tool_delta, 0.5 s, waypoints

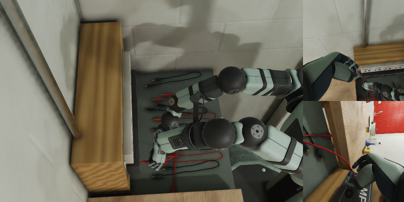R -12 1218 420, -55 83 -8, 14 -1 -99, 5, tips 15 27 90, 15 52 91, 6 36 62, -8 34 55. L 33 776 355, -8 79 61, 90 -21 39, 9, tips 13 -29 105, 18 -50 105, 3 -50 105, -10 -51 102. Base. Camera 1363, -1 87 50, 100 1 0

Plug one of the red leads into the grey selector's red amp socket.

R500500501500500500495t500504501i500494501m500500500r500500501 L500500500500500500501t500500500i500499500m500500500r500499500
